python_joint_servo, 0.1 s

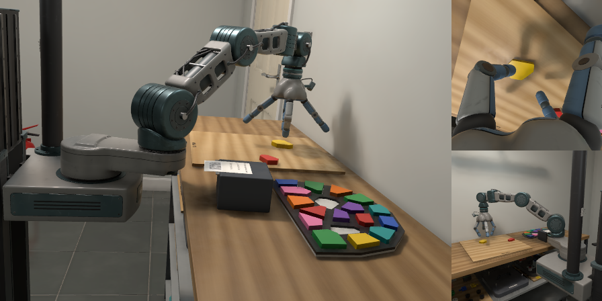R joints 14 -54 48 46 -1 86 145, 609 284 74, -1 0 -100, -25 -97 1, 64, tips 0 -42 158, 124 0 138, 0 42 158, -124 0 138. Torso joints 520. Base. Camera 187 -1038 359, 17 95 -26, 98 -15 9
arm.servo_j([0.245, -0.938, 0.836, 0.805, -0.018, 1.508, 2.537])
arm.gripper.move(0.064)
arm.move_thumb(0.000, -0.042, 0.158)
arm.move_index(0.124, 0.000, 0.138)
arm.move_middle(0.000, 0.042, 0.158)
arm.move_ring(-0.124, 0.000, 0.138)
torso.move(0.520)
base.move(0.000, 0.000, 0.000)

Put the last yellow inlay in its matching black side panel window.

arm.servo_j([0.154, -0.859, 0.845, 0.840, -0.012, 1.460, 2.542])
arm.move_thumb(0.000, -0.041, 0.157)
arm.move_index(0.123, 0.000, 0.139)
arm.move_ring(-0.123, 0.000, 0.139)
torso.move(0.519)
